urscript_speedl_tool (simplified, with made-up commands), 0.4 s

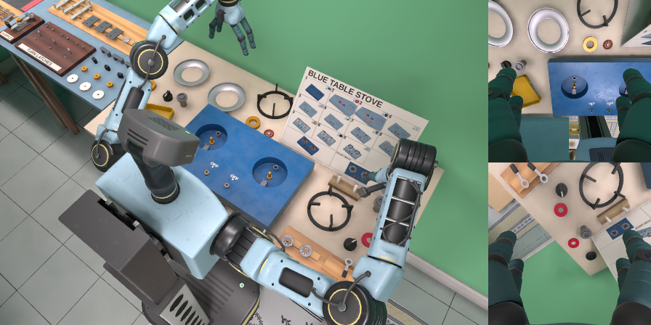R 318 829 403, 6 99 9, -32 -7 95, 112, tips 19 -66 131, 19 66 131, -19 66 131, -19 -66 131. L -62 765 922, 0 100 0, 80 0 -60, 112, tips 19 66 131, 19 -66 131, -19 -66 131, -19 66 131. Base. Camera 1120, -3 85 53, 100 3 0

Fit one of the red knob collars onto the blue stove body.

right: speedl(in_tool([-0.034, -0.109, 0.146, -0.09, 0.18, 0.64]), a=5)
right: rq_move(0)
right: set_thumb([0.000, 0.000, 0.000])
right: set_index([0.000, 0.000, 0.000])
right: set_middle([0.000, 0.000, 0.000])
right: set_ring([0.000, 0.000, 0.000])
left: speedl(in_tool([-0.001, 0.001, 0.000, 0.00, 0.00, 0.00]), a=5)
left: rq_move(0)
left: set_thumb([0.000, 0.000, 0.000])
left: set_index([0.000, 0.000, 0.000])
left: set_middle([0.000, 0.000, 0.000])
left: set_ring([0.000, 0.000, 0.000])
set_base([0.000, 0.000, 0.000])
